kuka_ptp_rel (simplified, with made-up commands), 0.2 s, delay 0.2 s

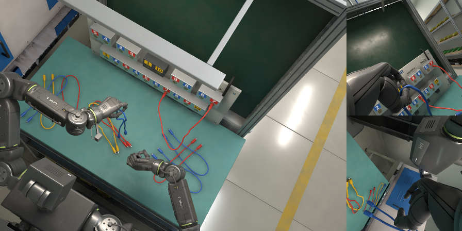R joints 64 78 -61 126 -31 54 38, 390 -133 254, 52 75 -40, -82 57 -1, 14, tips 14 21 90, 14 58 92, 5 37 62, -8 34 56, -18 32 50. L joints 123 33 -87 125 56 -70 92, 466 -28 412, 45 -33 -83, -82 21 -53, 0, tips 15 -30 90, 16 -44 92, 5 -38 52, -8 -36 47, -18 -35 43. Torso joints 656. Base. Camera 18 -312 1710, 38 8 -92, 49 -86 13

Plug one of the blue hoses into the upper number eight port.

R: PTP_REL {A1 1.20, A2 -7.95, A3 -2.09, A4 -6.28, A5 -5.14, A6 3.29, A7 -2.78}
R: GRIP(14.5)
L: PTP_REL {A1 0.13, A2 -0.03, A3 0.08, A4 0.18, A5 0.06, A6 -0.17, A7 0.14}
